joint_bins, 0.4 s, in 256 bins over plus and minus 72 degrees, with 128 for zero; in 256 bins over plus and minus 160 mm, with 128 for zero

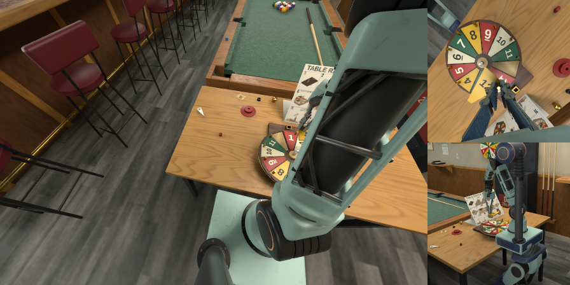R joints -23 20 -48 113 18 55 -1, 429 -128 189, -1 0 -100, 53 85 -1, 9. Torso joints 339. Base. Camera -14 152 660, 50 12 -86, 24 -97 0

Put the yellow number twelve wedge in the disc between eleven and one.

116 145 118 122 148 129 188 0 128 128 128 128
